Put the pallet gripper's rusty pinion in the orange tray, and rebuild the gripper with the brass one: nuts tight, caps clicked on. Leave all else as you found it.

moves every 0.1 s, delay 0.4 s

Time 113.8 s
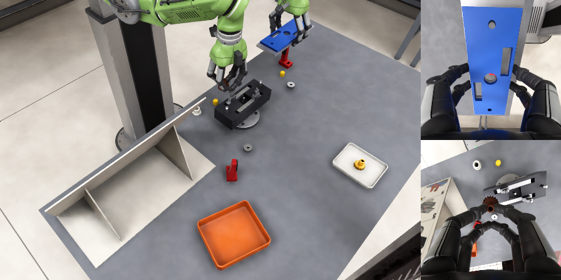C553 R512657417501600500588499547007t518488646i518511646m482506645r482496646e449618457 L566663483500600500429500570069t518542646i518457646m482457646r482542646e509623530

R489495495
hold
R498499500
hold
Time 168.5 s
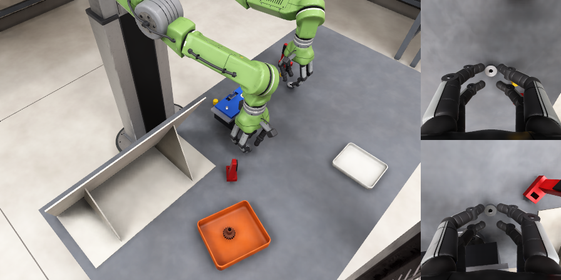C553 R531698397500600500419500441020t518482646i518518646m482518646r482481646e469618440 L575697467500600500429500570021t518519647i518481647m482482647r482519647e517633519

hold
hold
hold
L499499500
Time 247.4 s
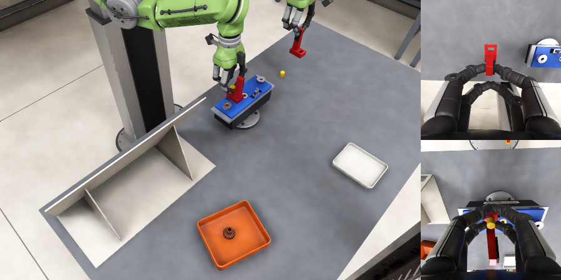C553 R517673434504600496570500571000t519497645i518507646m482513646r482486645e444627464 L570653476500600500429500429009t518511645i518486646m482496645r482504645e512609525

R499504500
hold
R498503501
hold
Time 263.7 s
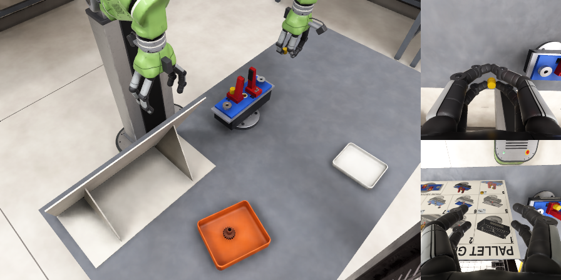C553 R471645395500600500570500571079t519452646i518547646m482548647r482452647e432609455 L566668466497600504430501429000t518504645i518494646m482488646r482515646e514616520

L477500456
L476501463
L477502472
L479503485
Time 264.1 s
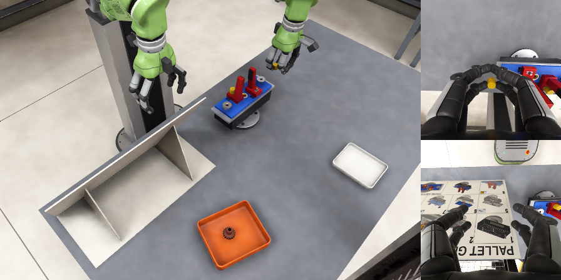C553 R471645394500600500570500571079t519452646i518547646m482548647r482452647e432609456 L556668446496600505430501429000t518504645i518494646m482488646r482515646e515614508

L482504494
L488505500
L495506501
L499504501
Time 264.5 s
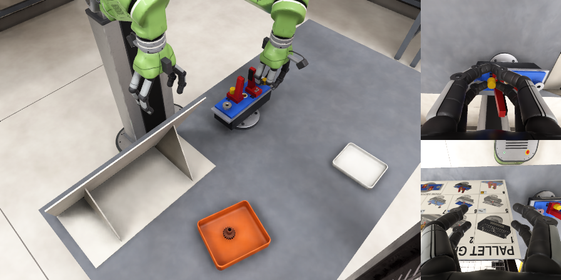C553 R471646394500600500570500571079t519452646i518547646m482548647r482452647e432609456 L546669431496600505430501429000t518504645i518494646m482488646r482515646e514612498

hold
hold
hold
hold
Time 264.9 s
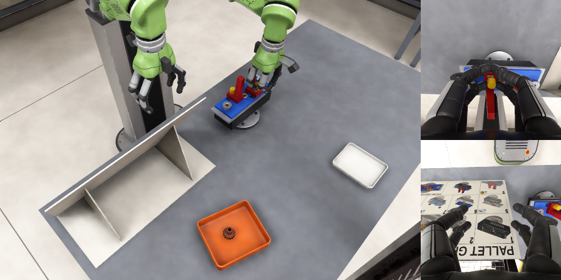C553 R471645395500600500570500571079t519452646i518547646m482548647r482452647e431609456 L541671430497600504430500429000t518504645i518494646m482488646r482515646e511614498

hold
hold
hold
hold
hold
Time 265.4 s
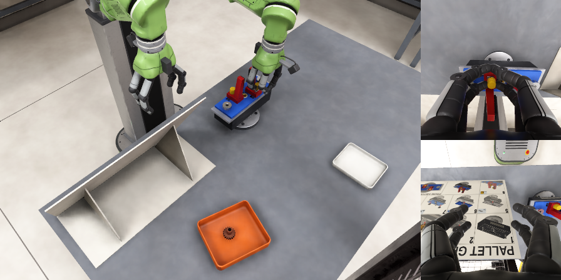C553 R471646394500600500570500571079t519452646i518547646m482548647r482452647e432609456 L542671430496600504430500429000t518504645i518494646m482488646r482515646e511614498

L500499503
L500499504500501500500
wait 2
L499500502
hold
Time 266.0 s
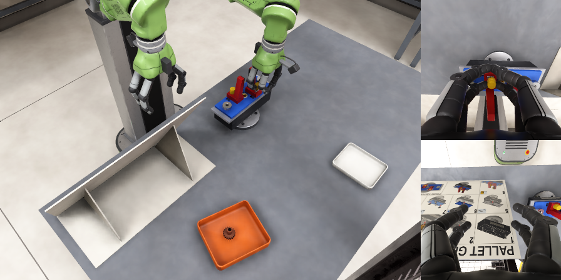C553 R471646394500600500570500571079t519452646i518547646m482548647r482452647e432609456 L542671430496600504430500429000t518504645i518494646m482488646r482515646e511614498

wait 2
L500500501
L500501501
L500501501
L500501501
L500502502
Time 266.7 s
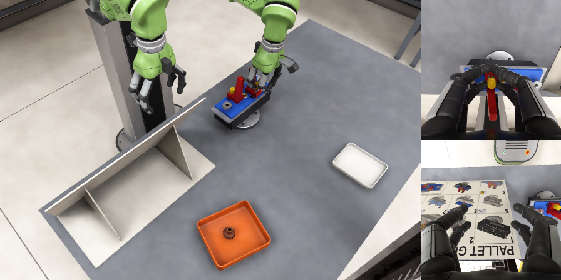C553 R471646394500600500570500571079t519452646i518547646m482548647r482452647e432609456 L542671431496600504429500429000t518504645i518494646m482488646r482515646e511614498

L500502502
L500502501
L500501501
L499502501
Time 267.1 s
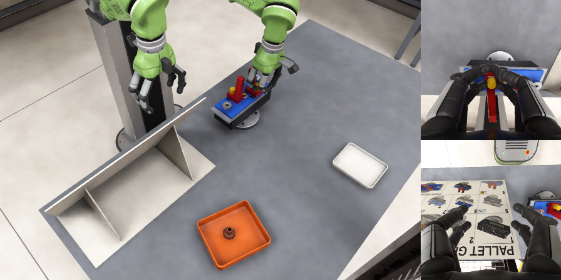C553 R471645394500600500570500571079t519452646i518547646m482548647r482452647e432609456 L542672430496600504429500429000t518504645i518494646m482488646r482515646e511615498

L499504501
L500505501
L500505501
L500504502
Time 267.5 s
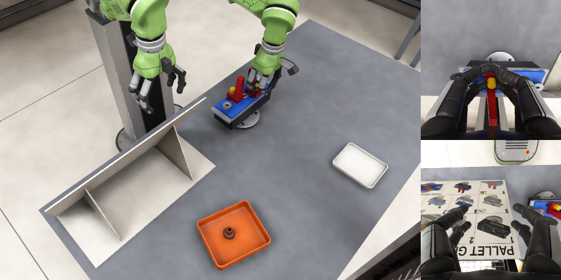C553 R471645394500600500570500571079t519452646i518547646m482548647r482452647e432609456 L542673430496600504429500429000t518504645i518494646m482488646r482515646e511615498

hold
hold
hold
L500500501
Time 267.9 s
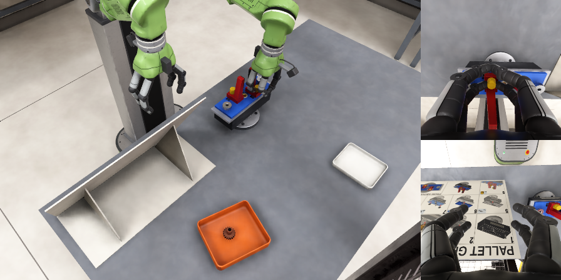C553 R471645395500600500570500571079t519452646i518547646m482548647r482452647e432609456 L542675430496600504429500429000t518504645i518494646m482488646r482515646e511616498

hold
hold
hold
L500499501
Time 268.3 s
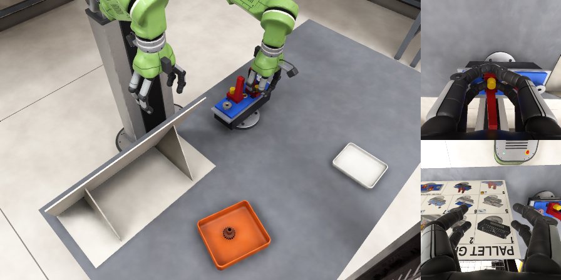C553 R471645395500600500570500571079t519452646i518547646m482548647r482452647e432609455 L542675430496600504429500429000t518504645i518494646m482488646r482515646e511616498

hold
R500499501
hold
R500498501
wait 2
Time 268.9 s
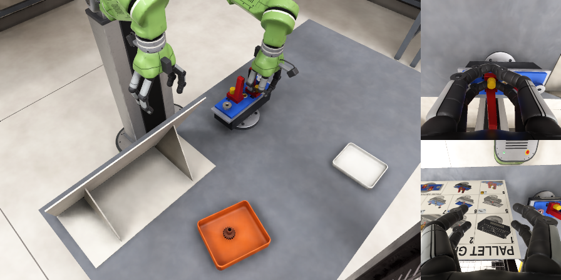C553 R471645394500600500570500571079t519452646i518547646m482548647r482452647e432609456 L542675430496600504429500429000t518504645i518494646m482488646r482515646e511616498

hold
L500502501i500525485
L500504502500499500500t500495496i500513492m500516492r500484493
Lt500520502i500484501m500489501r500509501
L500503502500500500500t500534502i500461501m500468501r500529501
L500503501t500537502i500459502m500463501r500533501
L500498501t500525499i500472500m500474500
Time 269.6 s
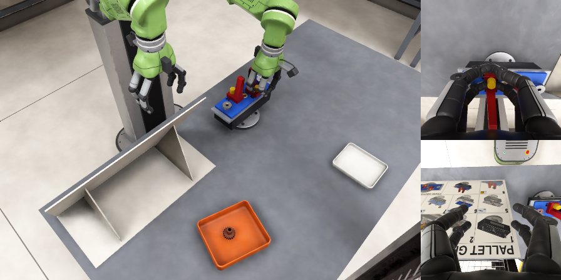C553 R471645394500600500570500571079t519452646i518547646m482548647r482452647e432609455 L542675430496600504429500429000t518504645i518494646m482488646r482515646e511616498

R499499502 L499488501m500489499r500510499
L500476501
L502463499
L504454498
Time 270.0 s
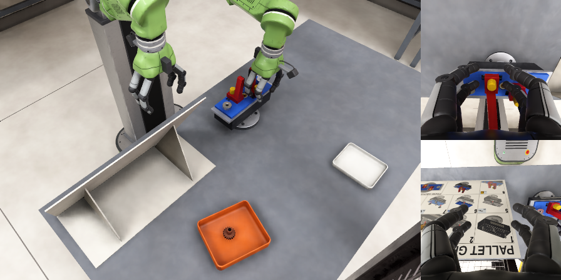C553 R471645394500600500570500571079t519452646i518547646m482548647r482452647e432609455 L542676430496600504430500429056t518536648i518465647m482463648r482538647e511616498

L505453498
L506458500
L508470511
L511481524
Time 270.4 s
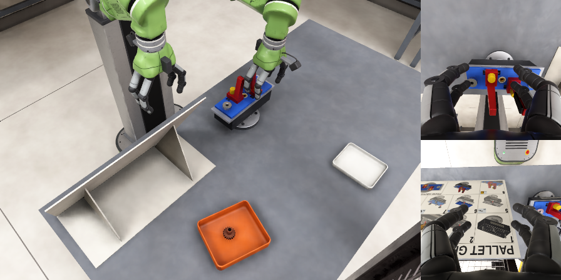C553 R471645394500600500570500571079t519452646i518547646m482548647r482452647e432609456 L542667430497600503430500429079t518548646i518453647m482452647r482548646e512612498

L515490538
L518495548500500500500
L520498553
L521498554500500499500
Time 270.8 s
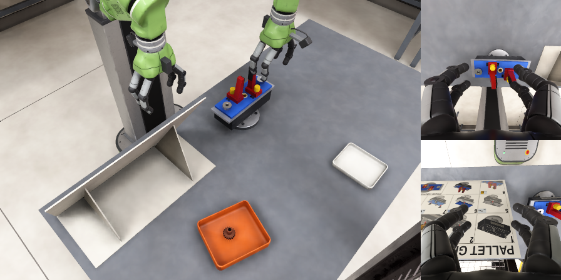C553 R471645394500600500570500571079t519452646i518547646m482548647r482452647e432609455 L545650430497600503430500429079t518548646i518453647m482452647r482548646e513603497

L521498554500500499500
L520498553500500499500e495505529
L519499552500500499500
L519499551500500499500
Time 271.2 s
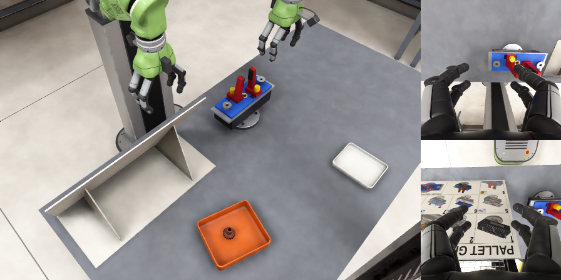C553 R471645395500600500570500571079t519452646i518547646m482548647r482452647e432609456 L552647448497600502430499429079t518548646i518453647m482452647r482548646e513603509

L517498545500500499500
L513499537
L509500526
L506500516
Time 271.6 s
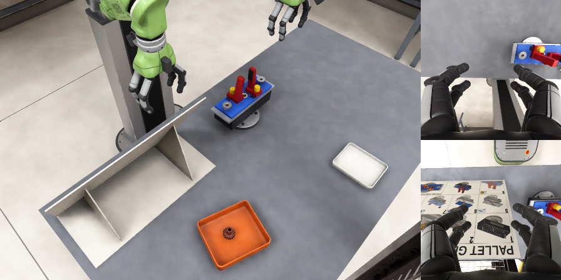C553 R471645394500600500570500571079t519452646i518547646m482548647r482452647e432609455 L562646470499600500430499429079t518548646i518453647m482452647r482548646e510605523

L502500508
hold
hold
L499499501
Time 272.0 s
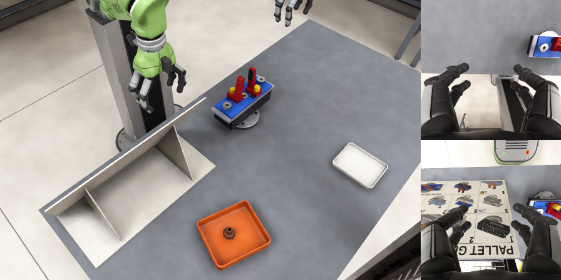C553 R471645395500600500570500571079t519452646i518547646m482548647r482452647e432609455 L568645486499600499430499429079t518548646i518453647m482452647r482548646e509607529

hold
hold
hold
hold
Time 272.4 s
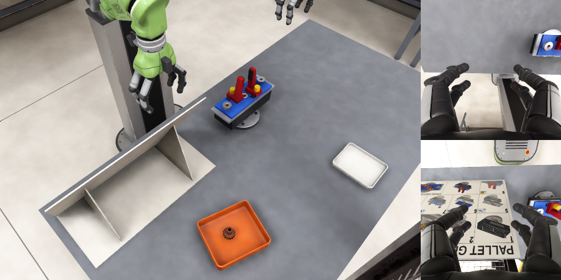C553 R471645394500600500570500571079t519452646i518547646m482548647r482452647e432609455 L569645488499600500430500429079t518548646i518453647m482452647r482548646e509607530

R499498501
hold
hold
R499499500
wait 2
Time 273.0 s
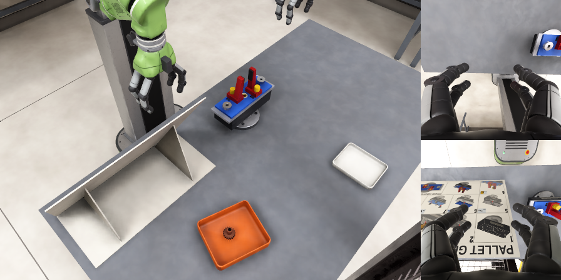C553 R471645395500600500570500571079t519452646i518547646m482548647r482452647e432609455 L569645488499600500430500429079t518548646i518453647m482452647r482548646e509607530

hold
hold
hold
hold
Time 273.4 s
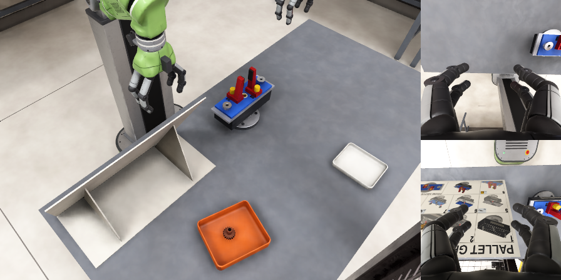C553 R471645394500600500570500571079t519452646i518547646m482548647r482452647e432609455 L569645488499600500430500429079t518548646i518453647m482452647r482548646e509607530

hold
hold
hold
hold
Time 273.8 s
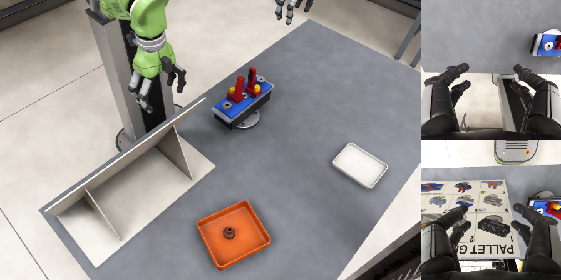C553 R471645394500600500570500571079t519452646i518547646m482548647r482452647e432609455 L569645488499600500430500429079t518548646i518453647m482452647r482548646e509607530

done
